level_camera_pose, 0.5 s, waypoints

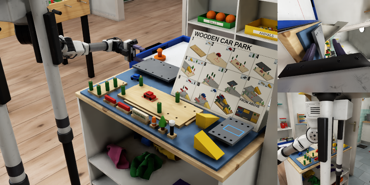R -9 693 1639, 72 2 -69, 2 -100 -2, 57. Base. Camera 757, -2 49 87, 100 4 0
R498673660572502431502400498057 B500500500

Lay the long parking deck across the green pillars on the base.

R503675655573503432502400498057
